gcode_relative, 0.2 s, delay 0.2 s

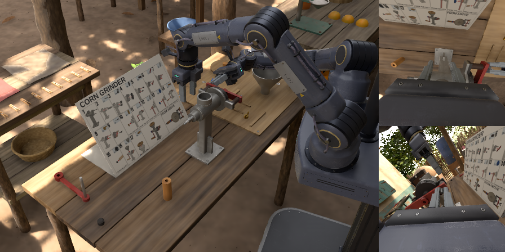R 523 -36 1015, 26 97 0, 84 -22 -50, 9. L 567 106 1045, 0 0 -100, -25 -97 0, 43. Base. Camera 93 1148 1856, 32 -70 -64, -91 -41 -1

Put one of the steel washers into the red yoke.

T1 G91 G1 X-0.1 Y-0.2 Z0.5 A1.8 B7.1 C0.1 S7.9
